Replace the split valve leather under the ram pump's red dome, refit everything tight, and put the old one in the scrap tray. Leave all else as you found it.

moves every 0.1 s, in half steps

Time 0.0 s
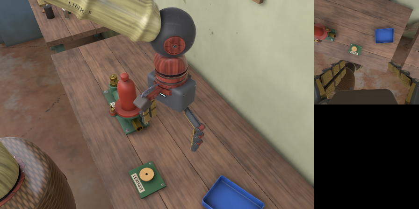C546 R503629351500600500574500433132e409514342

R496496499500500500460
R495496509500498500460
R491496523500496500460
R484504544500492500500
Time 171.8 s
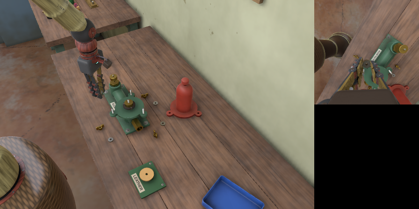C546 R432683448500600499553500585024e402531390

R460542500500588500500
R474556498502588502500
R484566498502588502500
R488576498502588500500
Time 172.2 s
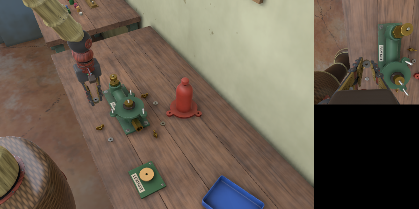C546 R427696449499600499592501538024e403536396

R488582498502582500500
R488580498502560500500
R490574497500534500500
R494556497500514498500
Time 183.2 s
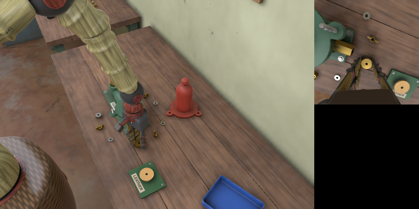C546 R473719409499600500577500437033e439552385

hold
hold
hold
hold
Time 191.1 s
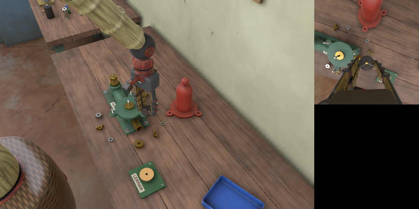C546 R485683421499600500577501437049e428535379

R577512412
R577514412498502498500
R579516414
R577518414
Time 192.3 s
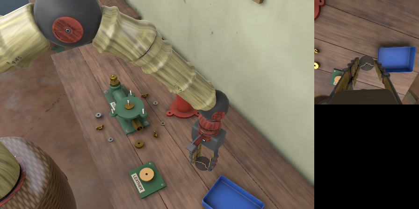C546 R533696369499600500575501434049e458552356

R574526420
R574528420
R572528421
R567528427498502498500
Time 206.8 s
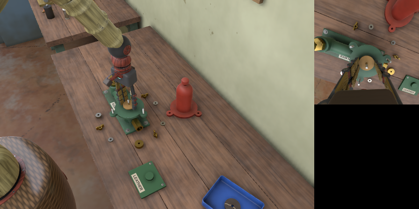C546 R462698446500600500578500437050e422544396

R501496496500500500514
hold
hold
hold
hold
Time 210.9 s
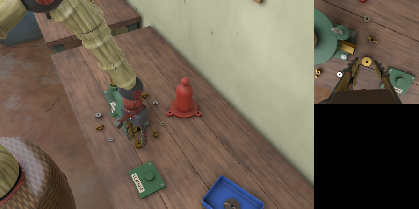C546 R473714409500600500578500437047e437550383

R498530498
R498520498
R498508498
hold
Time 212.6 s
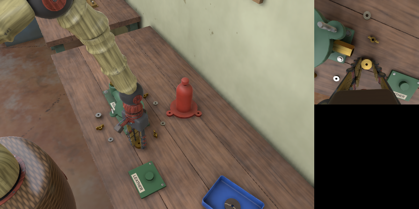C546 R473720409500600500578499437033e439553385

R498496498500500500504
hold
hold
hold
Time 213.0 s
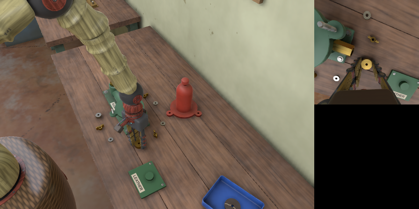C546 R473719409500600500578499437033e439553385

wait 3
R498482498
R498464498
R498438498
R496418497
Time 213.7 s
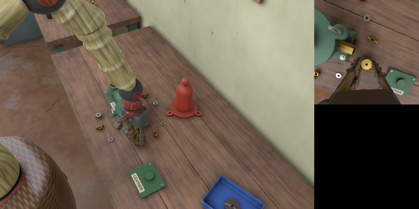C546 R472714409501600500578499437033e436549383

R498398502
R497390506500500502500
R493390519
R489398537
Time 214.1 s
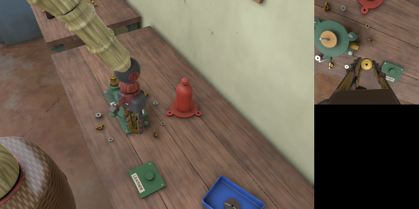C546 R472693411501600500578500437033e425535376

R478424566
R471450589
R467476602
R469488605
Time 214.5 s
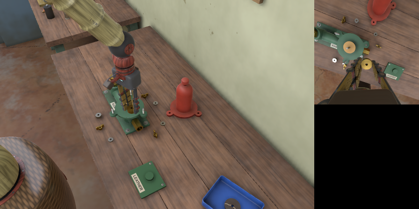C546 R467681427500600499578499437033e418532380

R468504594
R474512581
R480520554
R490520531
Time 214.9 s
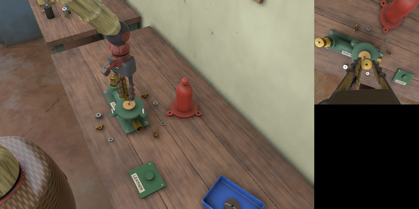C546 R462684444500600499578499437033e417536390

R497514510
R498504500
hold
hold
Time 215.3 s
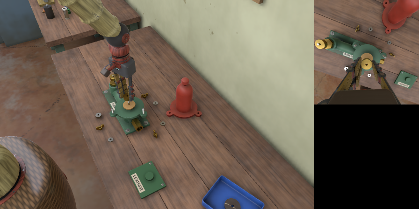C546 R462686446500600500578500437033e418537391

hold
hold
R502498498
R502502498
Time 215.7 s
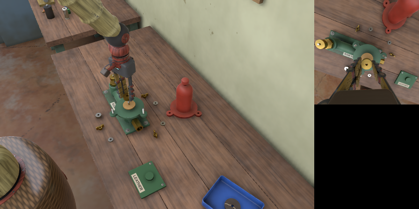C546 R462686446500600500578500437033e418537392

R503504496
R501506496
R501506496
R498508498
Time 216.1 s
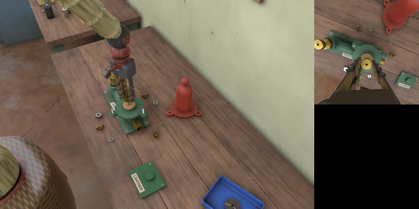C546 R462688446500600500578500437033e419539392

R500508498
R500508498
R501506496
R499506496
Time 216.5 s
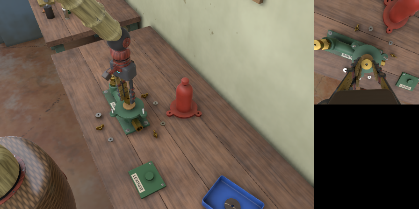C546 R462691446500600500578500437033e419540393

R501506496
R500508498
R500508498
R500508498
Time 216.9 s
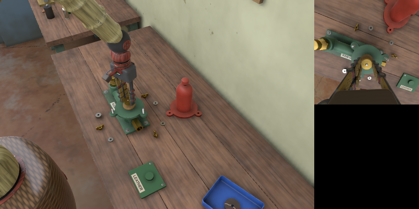C546 R462693446500600500578500437033e420541394

R500506498
R499506496
R499506496
R499508496
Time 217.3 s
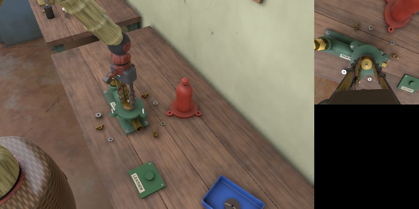C546 R462695446500600500578500437033e421542395

R500508498
R500508498
R501496496
R500496498
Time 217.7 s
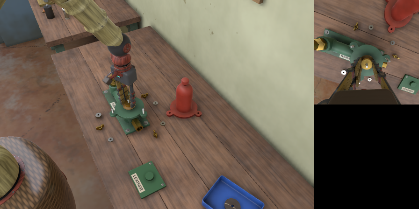C546 R462696446500600500578500437033e421543396

hold
hold
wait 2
R499496496500500500513
hold
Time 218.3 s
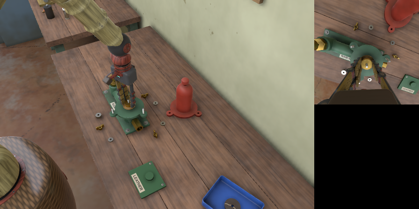C546 R462696446500600500578500437033e421543396

hold
R500496498
hold
hold
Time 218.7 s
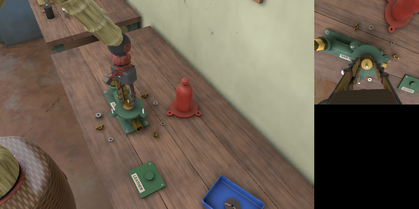C546 R462696446500600500578500437046e421543396

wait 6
R501498496
hold
hold
hold
R501482496
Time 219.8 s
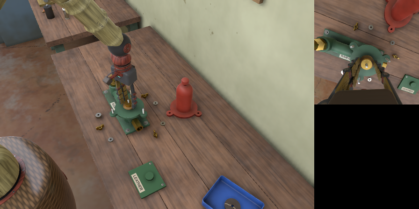C546 R462696446500600499578500437046e421543396

R499464496
R488440498502494500500
R470430498502484500491
R437440503500460500500
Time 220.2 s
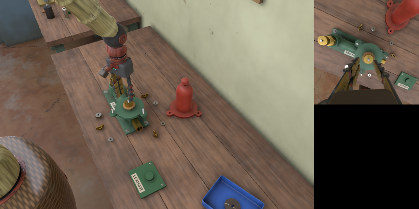C546 R458685446500600501582500443046e416537391

R408464505500436500500
R394490507498418500500
R398506508500412500500
R404522506500408502500
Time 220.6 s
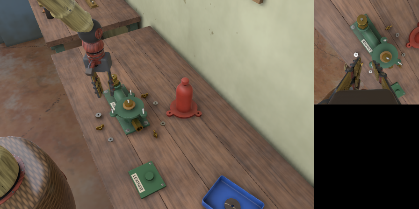C546 R437683448501600500600499497037e405532390

R417536504500408502500
R441562502500408502500
R465586501500412502500
R482594499500428502500
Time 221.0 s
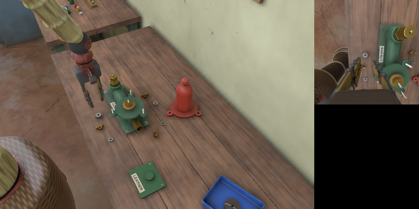C546 R426697449500600499583500556037e403537397

R486584498502446502500
R488562496502468500500
R493540495502486500500
R496516497502496500500
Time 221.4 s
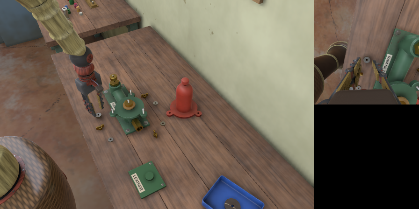C546 R424710449500600500570501572037e405546405

hold
hold
hold
R500498498
hold
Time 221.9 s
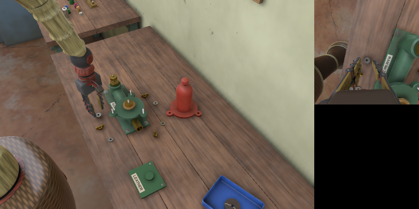C546 R424710449500600500570500572037e405547405

R500498498
hold
hold
R500510498
R498522498
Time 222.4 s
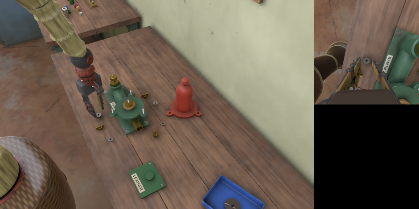C546 R424712449500600500570500572037e405547406

R498534498
R500536500
R501532496
R500520498
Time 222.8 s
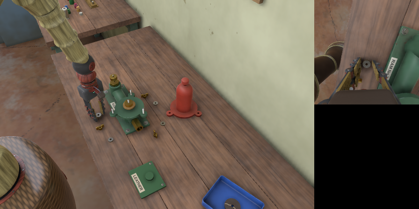C546 R424719449499600500570501572037e407553410

hold
hold
R501496496
R501498496500500500479
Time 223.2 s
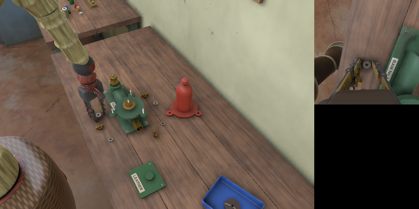C546 R424720449500600500570500572037e407554410

hold
hold
hold
hold
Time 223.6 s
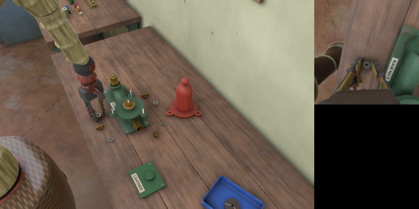C546 R424720449500600500570501572028e407554411

hold
hold
hold
hold
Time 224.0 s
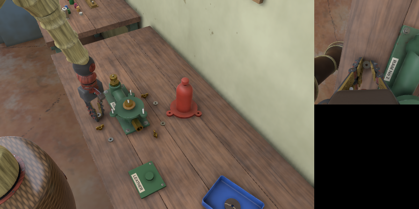C546 R424720449500600500570501572024e407554411

hold
hold
R500496498500500500490
hold
hold
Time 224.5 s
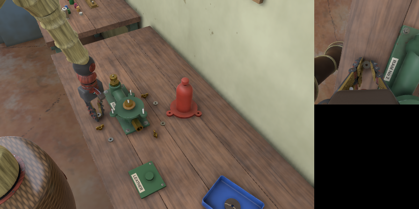C546 R424720449500600500570501572024e407554411

hold
hold
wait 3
R499494496
hold
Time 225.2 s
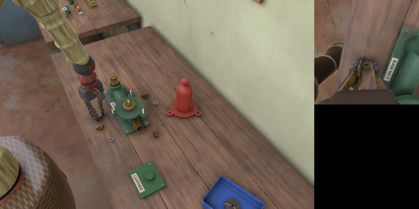C546 R424720449500600500570501572024e407554411

hold
R500496498
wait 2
R500482498
R500464498
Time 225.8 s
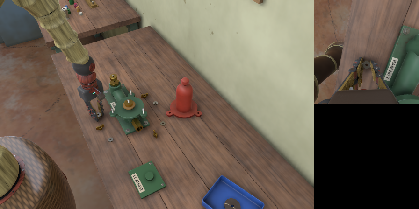C546 R424719449499600500570501572024e407553410

R505434497502496498500
R507414495500488500500
R513396496500464500500
R517390496498440500500
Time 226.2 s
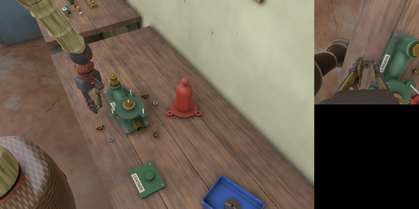C546 R425703449500600500561500579024e404542401

R525390495500422500500
R535398495498412500500
R558426492498408500500
R584454492498406500500
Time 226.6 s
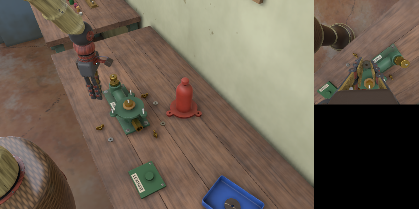C546 R433684448500600500508500600024e403532390

R603480488500408500500
R609492487500412500500
R597504486500424498500
R583512488500440498500
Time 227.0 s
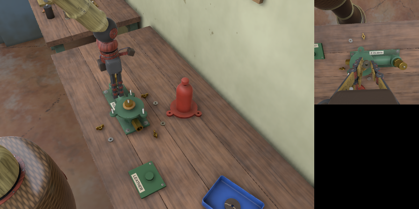C546 R453682446499600500450499586024e413534389

R556518490501462496500
R533520495500480498500
R515514496500492498500
hold
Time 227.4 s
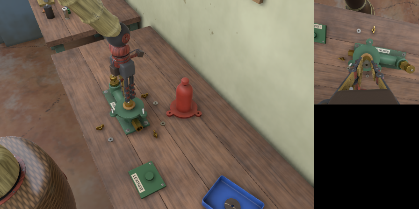C546 R462686445499600500435500576024e418538391

hold
hold
hold
R500500498
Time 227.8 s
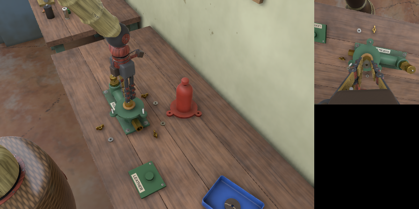C546 R462686445500600500434500576024e418538391

R502502500
R500506500
R500506498
R501508496
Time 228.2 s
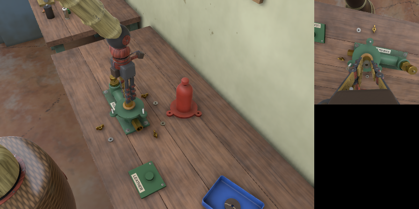C546 R462688446500600500435500576024e419539392

R501508496
R499508496
R500494498
hold
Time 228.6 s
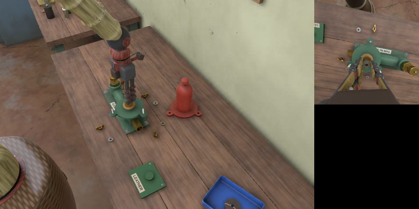C546 R462689446500600500435500576024e419539393

hold
hold
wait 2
R502500498
R504504501
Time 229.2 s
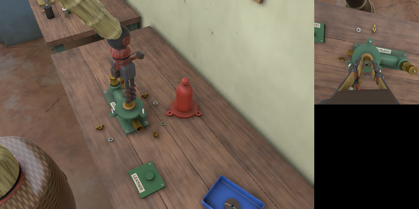C546 R462689446500600500435500576024e419539392

R500504502
R498504502
R494504499
R492504497
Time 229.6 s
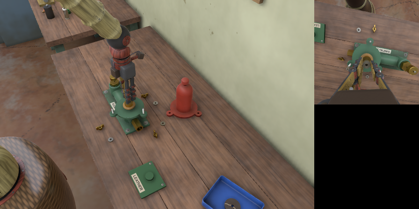C546 R462689446500600499435500576023e419539393

R495504493
R497500492
R501496490
R503496492
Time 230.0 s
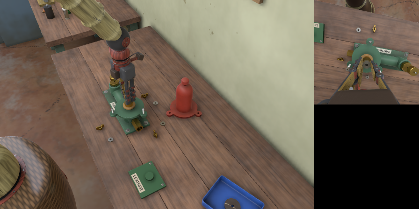C546 R462690445500600500435500576023e419539392

R505496495
R506496499
R506496501
R504496503
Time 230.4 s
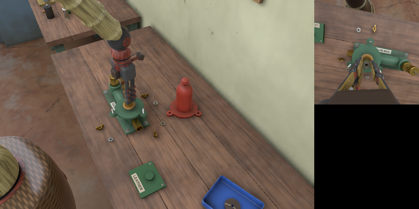C546 R462690446499600500435500576023e419540393

R502496500
R500496498
R498496498
hold
